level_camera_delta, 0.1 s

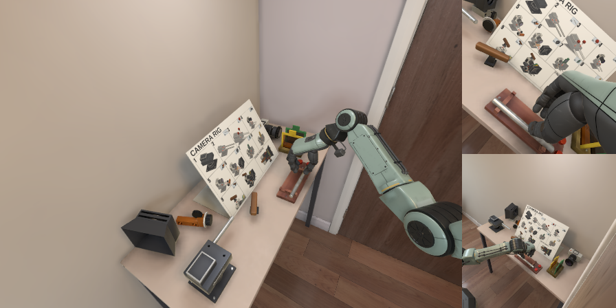R 217 614 627, -1 100 0, -90 -1 44, 19, tips 20 37 149, 27 75 150, 5 75 150, -16 76 146. Base. Camera 704, -6 63 77, 100 10 0

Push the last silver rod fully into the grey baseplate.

R505512504501500499499t500500500i500499500m500500500r500500500 B500500500
